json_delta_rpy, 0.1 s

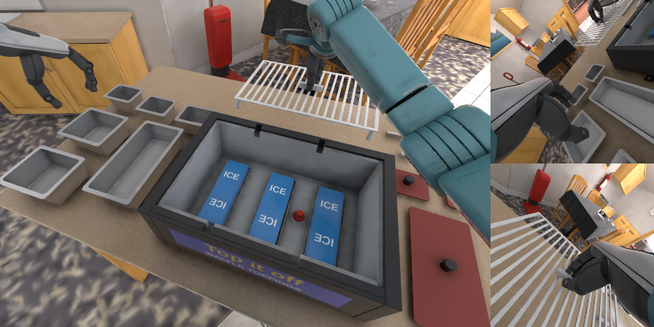R 729 -169 125, 0 0 -100, 94 -35 0, 5, tips 15 36 124, 21 56 126, 4 56 125. L 596 350 184, 0 0 -100, -82 58 0, 57, tips 15 -11 124, 21 -83 126, 4 -83 126. Base. Head 0 50. Camera 183 0 456, 64 0 -77, 0 -100 0

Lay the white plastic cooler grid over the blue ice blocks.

{"right": {"position": {"x": -13.1, "y": 4.8, "z": 13.6}, "grip": 0.00}}
